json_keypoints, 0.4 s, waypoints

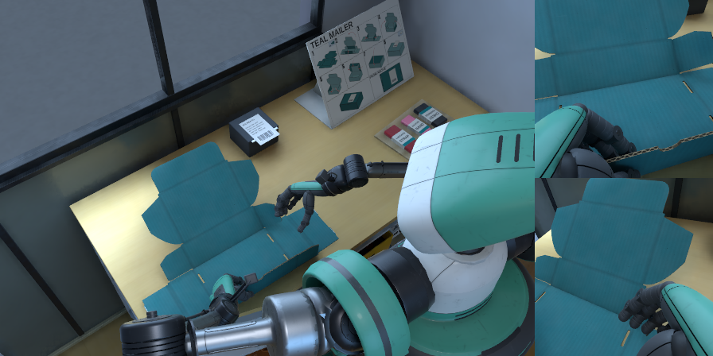R 405 73 127, -26 57 -78, 96 24 -14, 63, tips 15 8 125, 21 85 125, 4 86 125, -13 86 122, -27 88 109. L 325 248 31, -5 -57 -82, -99 -10 13, 0, tips 17 -39 124, 25 -49 124, 5 -52 124, -13 -54 121, -27 -56 108. Base. Camera -189 484 1205, 54 -31 -78, -51 -86 0
{"right": {"points": [436.0, 4.2, 220.6, 365.1, 63.1, 133.4, 444.3, 82.9, 121.5], "thumb": [15.3, 7.8, 124.5], "index": [21.4, 84.9, 125.3], "middle": [4.0, 85.9, 125.0], "ring": [-12.6, 86.3, 121.6], "little": [-27.2, 88.0, 109.1]}, "left": {"points": [330.9, 316.0, 129.5, 315.1, 246.8, 32.3, 334.9, 248.8, 29.7], "thumb": [17.1, -38.6, 124.2], "index": [24.9, -49.5, 123.8], "middle": [4.6, -52.3, 123.6], "ring": [-12.6, -54.1, 120.8], "little": [-26.9, -56.3, 108.4]}, "base": [0.0, 0.0, 0.000]}

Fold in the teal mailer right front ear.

{"right": {"points": [358.1, -47.3, 214.1, 286.6, 1.8, 121.7, 362.8, 29.2, 113.2], "thumb": [15.4, 7.7, 124.5], "index": [20.9, 84.5, 125.4], "middle": [3.9, 84.9, 125.3], "ring": [-12.6, 86.1, 121.6], "little": [-27.1, 87.9, 109.1]}, "left": {"points": [330.7, 315.1, 124.7, 313.4, 246.2, 27.5, 333.3, 248.0, 24.8], "thumb": [18.2, -70.5, 108.2], "index": [19.0, -35.2, 116.6], "middle": [4.8, -46.7, 121.1], "ring": [-11.6, -50.1, 119.8], "little": [-27.1, -55.6, 108.6]}, "base": [-0.2, 0.1, 0.000]}
